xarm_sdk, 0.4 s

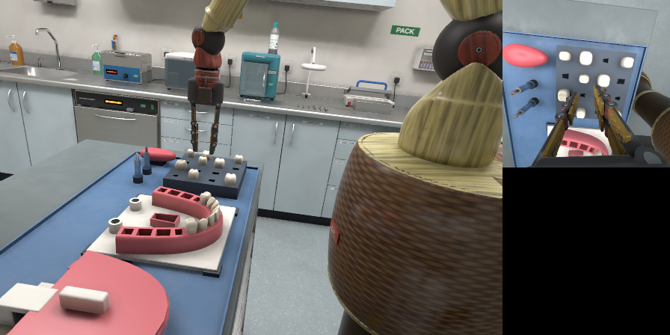R 518 -284 112, 0 1 -100, -100 -3 0, 33. Base. Camera 415 565 404, -4 -92 -38, -100 0 10
arm.set_servo_cartesian([517.7, -284.1, 111.7, 180.0, 0.4, -88.3])
arm.set_gripper_position(215)
base.move(0.0, 0.0, 0.0)

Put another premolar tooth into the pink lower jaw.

arm.set_servo_cartesian([523.1, -313.9, 90.3, 179.9, 0.3, -96.4])
